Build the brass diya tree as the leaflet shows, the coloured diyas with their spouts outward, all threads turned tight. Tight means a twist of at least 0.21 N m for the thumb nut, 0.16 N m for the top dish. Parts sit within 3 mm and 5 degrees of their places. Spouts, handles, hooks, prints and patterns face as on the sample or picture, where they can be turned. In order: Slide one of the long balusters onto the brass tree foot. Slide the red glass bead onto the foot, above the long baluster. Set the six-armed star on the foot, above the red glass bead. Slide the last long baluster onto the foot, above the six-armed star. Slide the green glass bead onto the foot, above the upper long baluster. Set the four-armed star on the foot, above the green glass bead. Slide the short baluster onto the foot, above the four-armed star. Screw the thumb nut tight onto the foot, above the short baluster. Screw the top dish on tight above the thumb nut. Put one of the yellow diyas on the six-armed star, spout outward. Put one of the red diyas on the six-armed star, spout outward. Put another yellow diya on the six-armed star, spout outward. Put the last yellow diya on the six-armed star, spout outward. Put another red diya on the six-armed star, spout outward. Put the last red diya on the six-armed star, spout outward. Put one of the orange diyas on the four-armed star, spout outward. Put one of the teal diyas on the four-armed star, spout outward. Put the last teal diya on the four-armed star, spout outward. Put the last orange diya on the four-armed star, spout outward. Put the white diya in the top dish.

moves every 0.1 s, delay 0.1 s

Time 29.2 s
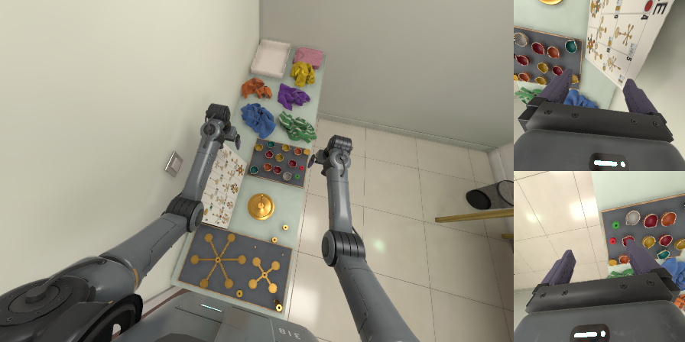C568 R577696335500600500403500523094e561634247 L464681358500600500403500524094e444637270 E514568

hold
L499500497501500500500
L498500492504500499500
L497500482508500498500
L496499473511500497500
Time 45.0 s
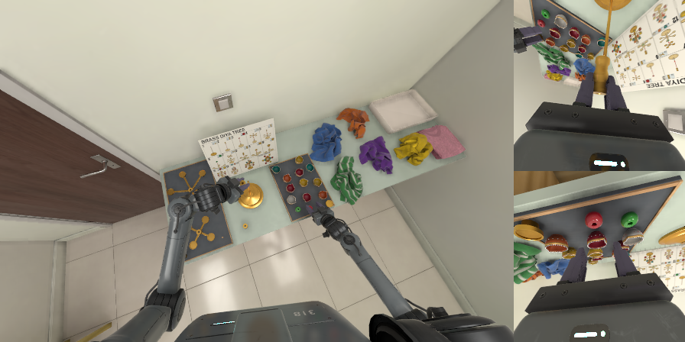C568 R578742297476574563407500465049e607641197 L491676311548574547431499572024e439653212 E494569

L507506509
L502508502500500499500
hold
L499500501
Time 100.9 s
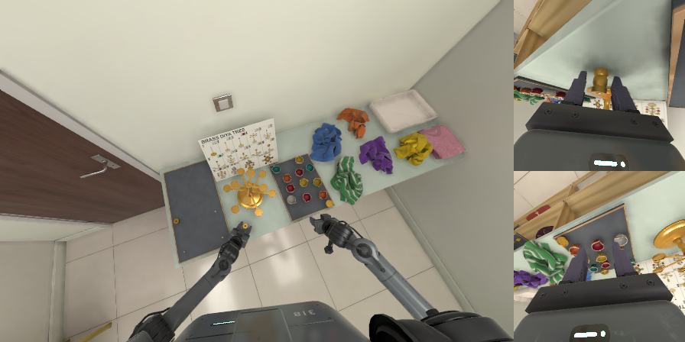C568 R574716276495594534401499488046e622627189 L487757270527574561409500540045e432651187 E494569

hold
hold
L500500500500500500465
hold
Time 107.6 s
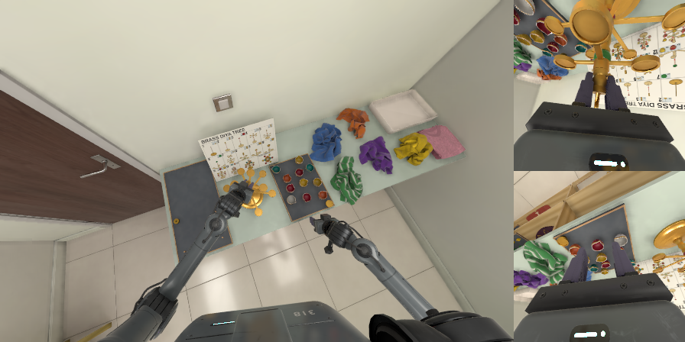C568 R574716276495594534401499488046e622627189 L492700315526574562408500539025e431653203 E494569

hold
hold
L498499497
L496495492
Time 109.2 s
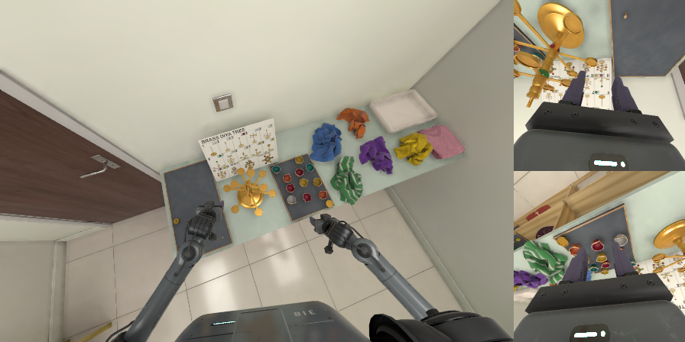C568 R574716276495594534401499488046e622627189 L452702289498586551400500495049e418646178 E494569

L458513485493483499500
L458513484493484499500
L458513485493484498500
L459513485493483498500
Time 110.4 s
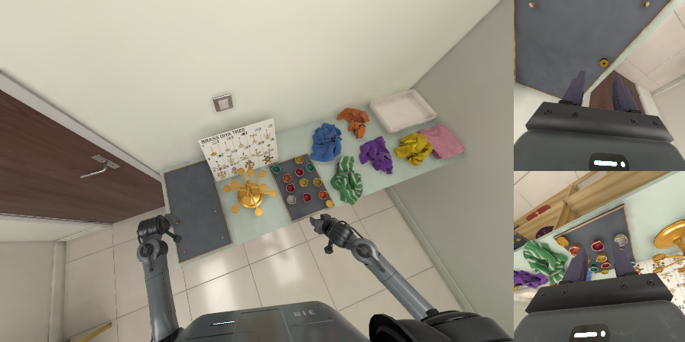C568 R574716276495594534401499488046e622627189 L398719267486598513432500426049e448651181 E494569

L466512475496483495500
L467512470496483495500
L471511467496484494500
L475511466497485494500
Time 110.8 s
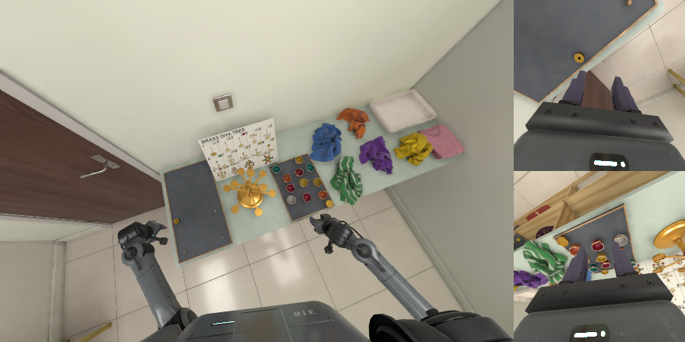C568 R574716276495594534401499488046e622627189 L383724256492600505454500411049e451653191 E494569

L481509472498488496500
L488506480498492497500
L493503488499496498500
hold
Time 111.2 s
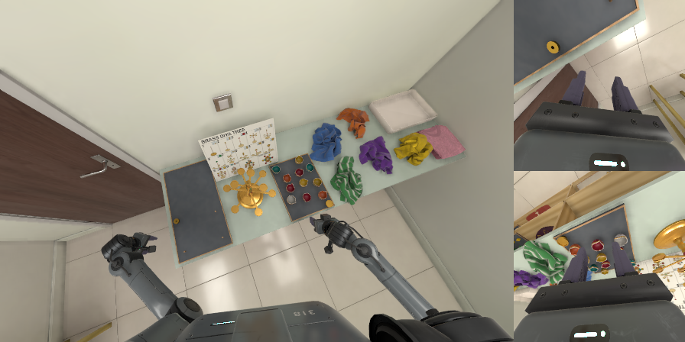C568 R574716276495594534401499488046e622627189 L374728242500600500472500404049e450653198 E494569

L500500499
hold
hold
R500498500 L500497500
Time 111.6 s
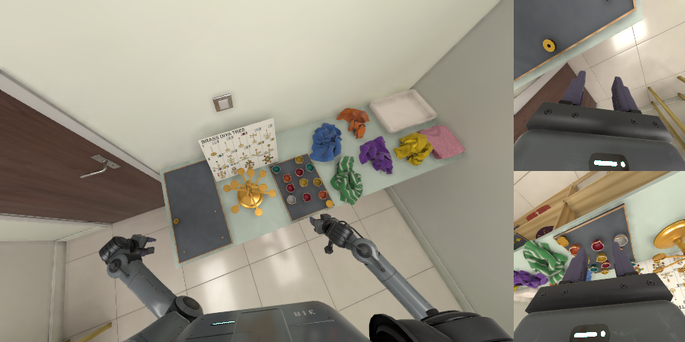C568 R574716276495594534401499488046e622627189 L373728242500600500472500404049e450653198 E494569

R500491500e500492501 L500491500e499491498
R500483500e500483501 L500484500e498482498
R500479500e500479501 L500479500e499478499
R500480500e500480501 L501479500e501479500
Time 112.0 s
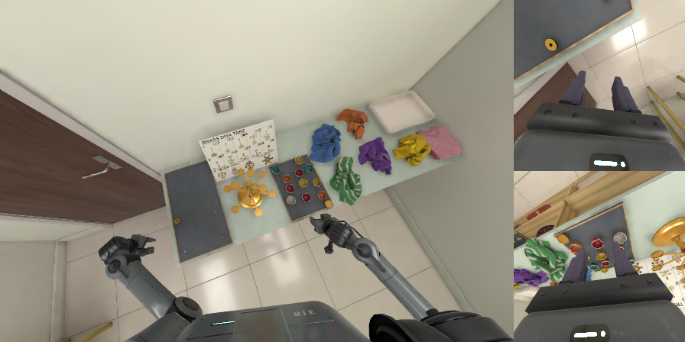C569 R573711273496594534401499489046e622623186 L373724241500600500471500404049e448649196 E494569

R500484500e499482501 L500483500e500481500
R500491500e499490501 L500491500e499489500
Le500497499
hold
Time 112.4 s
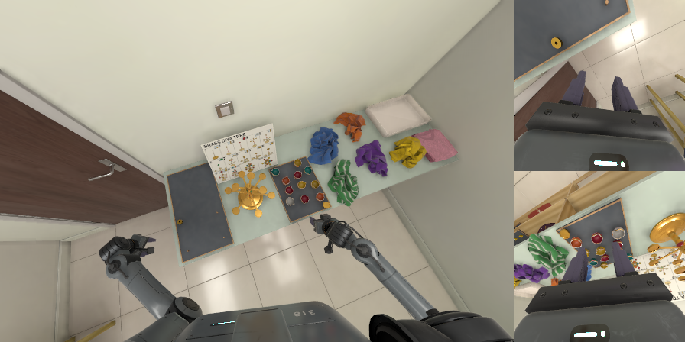C568 R571712277496594534401499490046e618623190 L370724246500600500470500405049e445649200 E494569

L500500500
hold
R500500500
B498502496
B493505486
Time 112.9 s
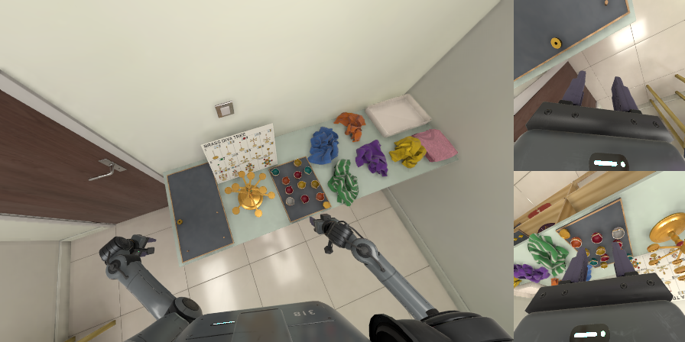C568 R571712277496594534401499490046e619623190 L370724246500600500470500405049e445649200 E494569

B486509473
B480514461
B474518451
B470522442
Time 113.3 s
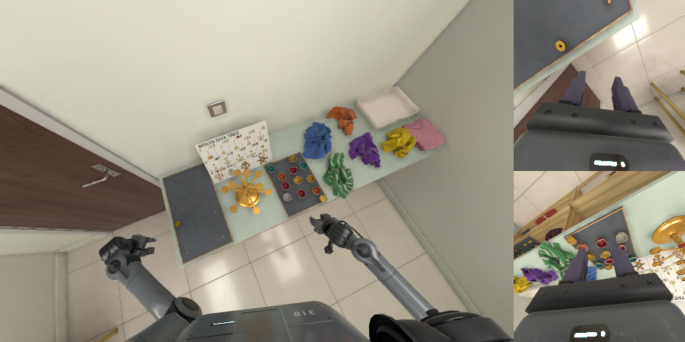C568 R574711270497594534400499493046e616622177 L372724246500600500467500406049e444649197 E494569

B467525434
B464526429
B463527427
B463528426
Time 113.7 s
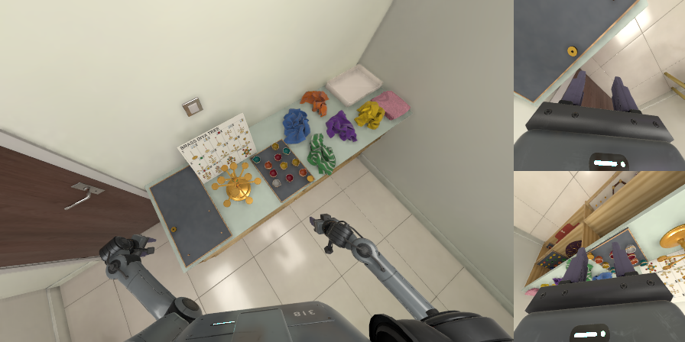C569 R574714266497594534400499493046e619625177 L373727241500600500467500405049e447652193 E494569

B464528428
B466526431
B468523437
B472520445
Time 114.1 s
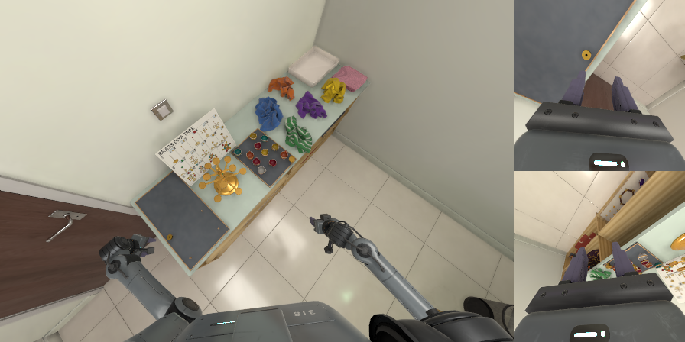C569 R570712266497594534400499492046e615623178 L369724241500600500468500405049e442649193 E494569

B477516455
B483512466
B489508478
B495504490
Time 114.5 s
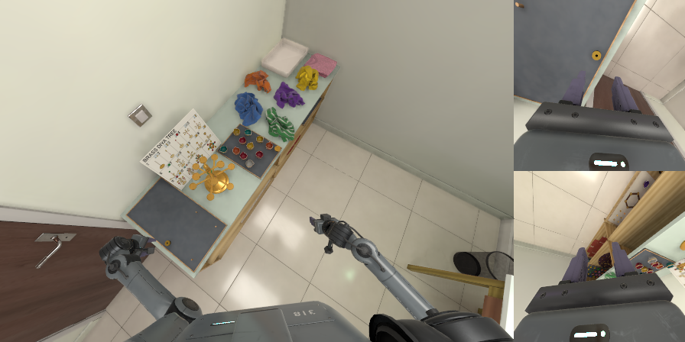C568 R573712272496594534401499490046e621623185 L373725241500600500470500405049e448650195 E494569

hold
hold
hold
hold
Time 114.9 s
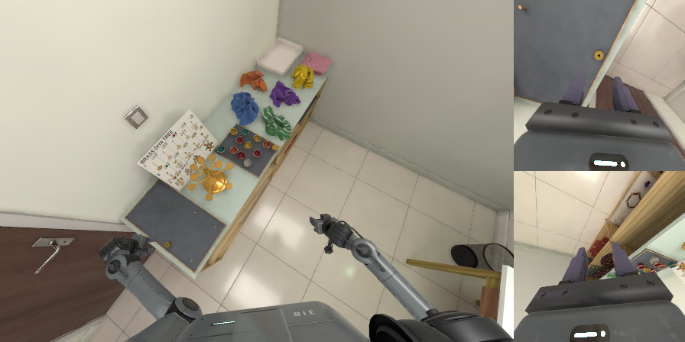C568 R572713272496594535401499490046e619624184 L371726241500600500470500405049e446651195 E494569

L500507500500502500500
L501517500500504500500
L501529499500508500500
L501539499500511500500
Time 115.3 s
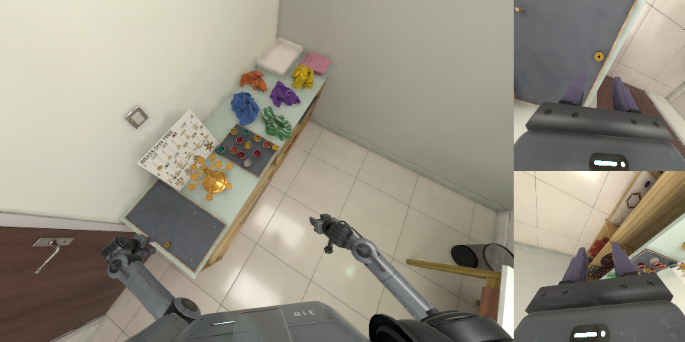C568 R572713271496594534401499490046e619624184 L372731241500600500466500406049e443651194 E494569

L502544500500512500500
L502542500500511500500
L501531500500509501500
L501519500501505501500
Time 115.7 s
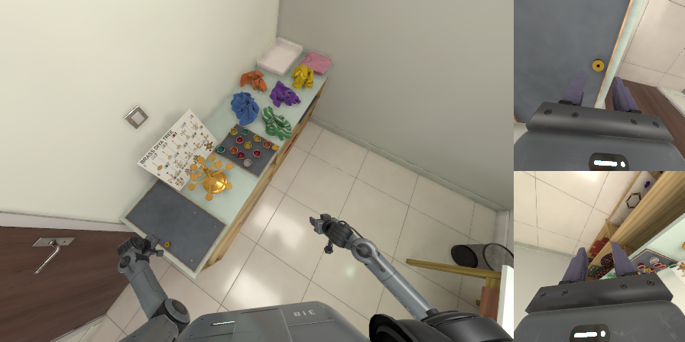C568 R572713271496594534401499490046e619624184 L372749241500600500450500413049e434650194 E494569

L501509500501502500500
L501503501500501500500
hold
hold
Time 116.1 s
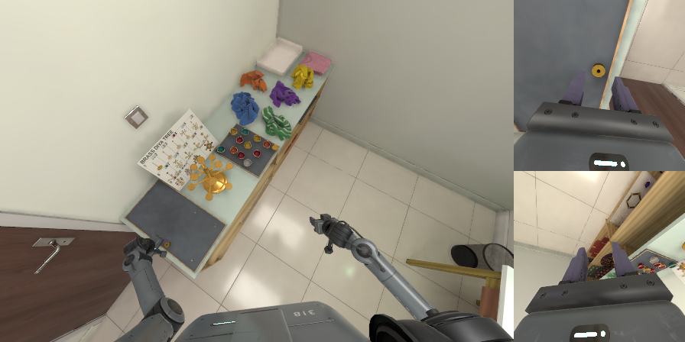C568 R572713271496594534401499490046e619624184 L372753241500600500447500415049e433650194 E494569

L500500499
hold
L500501500500500500493
L500506501
L499512501
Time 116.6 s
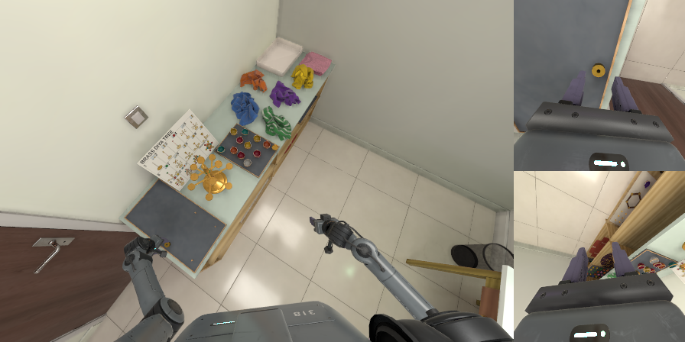C568 R572713271496594534401499490046e619624184 L373754241500600500447500415049e432650195 E494569

L499520501
L500525500
L500522501
L500515500
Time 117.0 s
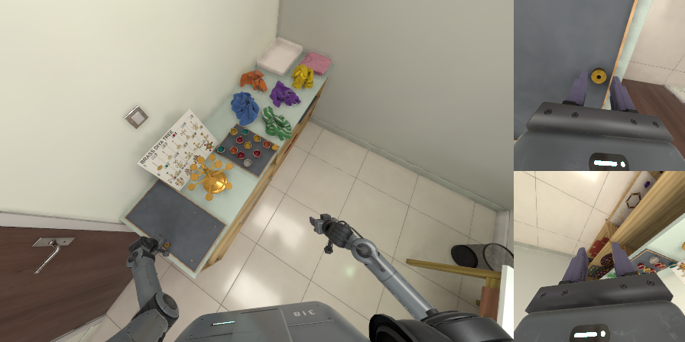C568 R572713271496594534401499490046e619624184 L372763241500600500447500415042e426649200 E494569

L500507500
hold
hold
L500500500500500499460
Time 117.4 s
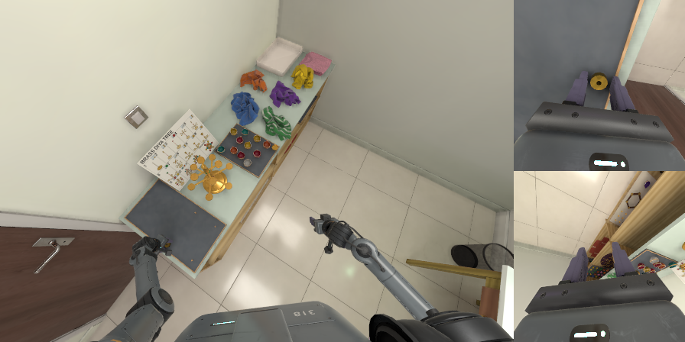C568 R572713271496594534401499490046e619624184 L372766241500600500447500415042e425649201 E494569

L500500500500500499460
L500500500500500500460
hold
L500500500500500500462
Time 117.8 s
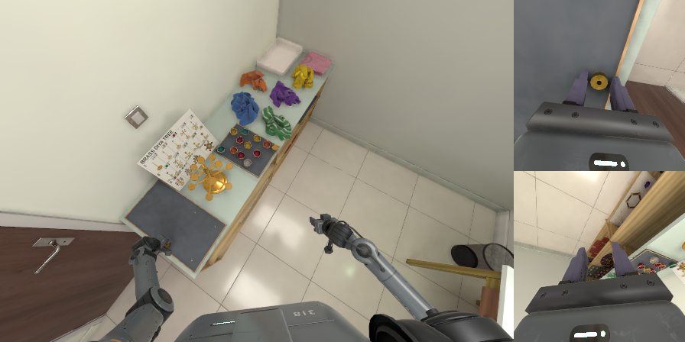C568 R572713271496594534401499490046e619624184 L372766241500600500447500415031e425649201 E494569

L500500500
hold
hold
L500493500
L500484501
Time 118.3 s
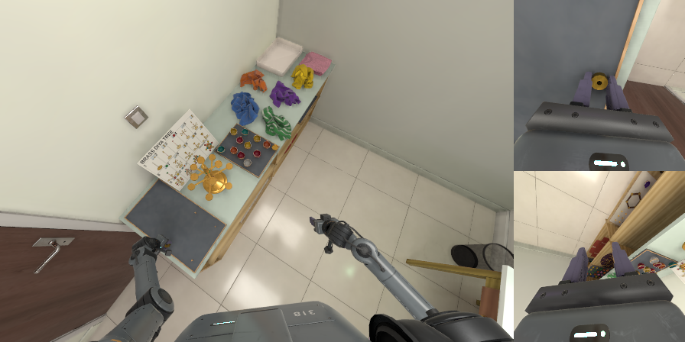C568 R572713271496594534401499490046e619624184 L372765241500600500447500415029e426649200 E494569

L502473503500498500500
L505465508500495500500
L512466518500490500500
L517472528500485500500
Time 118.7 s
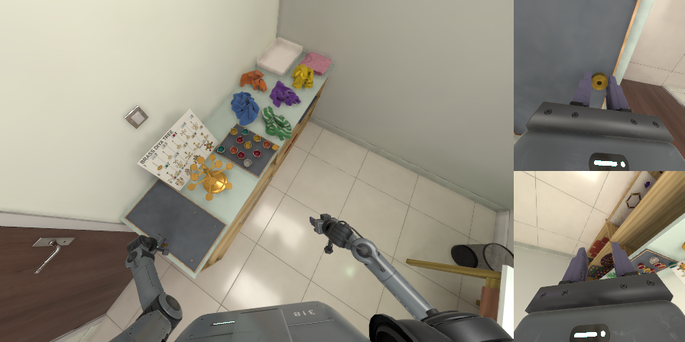C568 R572713271496594534401499490046e619624184 L374753244500600500452500413029e436651196 E494569

L520476533500482500500
L520478533500482500500
L520479532500482500500
L520479532500482500500
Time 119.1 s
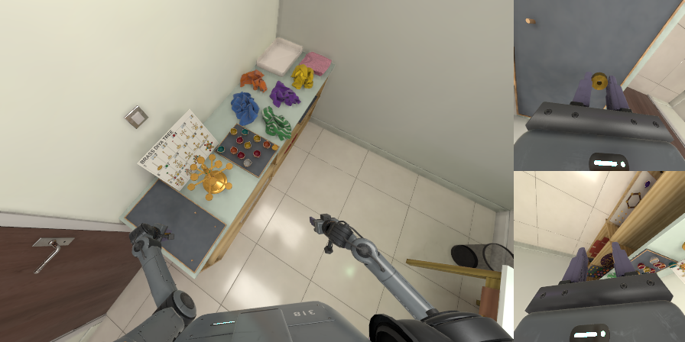C568 R572713271496594534401500490046e619624184 L383742258500600500477500403029e443651200 E494569

L520478533500482500500
L519478532500483500500
L520479532499483500500
L520479532499482500500
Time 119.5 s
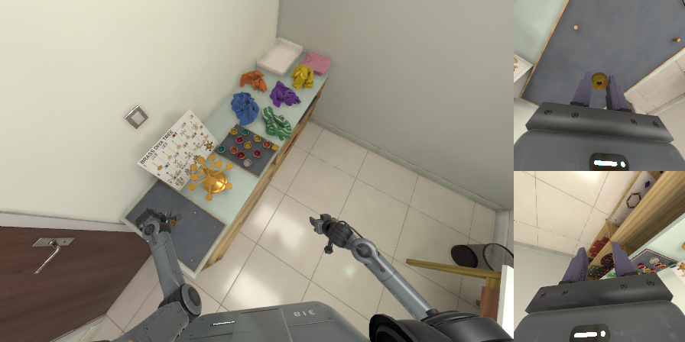C568 R572713271496594534401499490046e619624184 L392732272500600500504500400029e445651205 E494569

L520479532500482500500
L519479532500482500500
L519478532500483500500
L520478532500483500500
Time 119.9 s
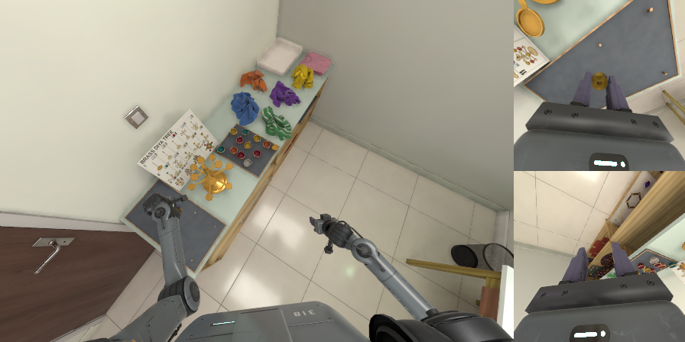C568 R572713271496594534401499490046e619624184 L401723286500600500532500405029e442650211 E494569

L520479532500482500500
L520479532500482500500
L520478532500482500500
L520478532500482499500
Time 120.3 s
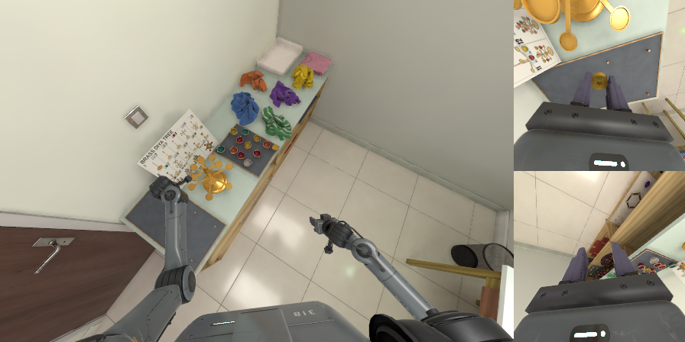C568 R572713271496594534401499490046e619624184 L410713301500600500557500417029e439648221 E494569

L520479532500483499500
L520478532500483500500
L519478532500483500500
L519479532500482500500
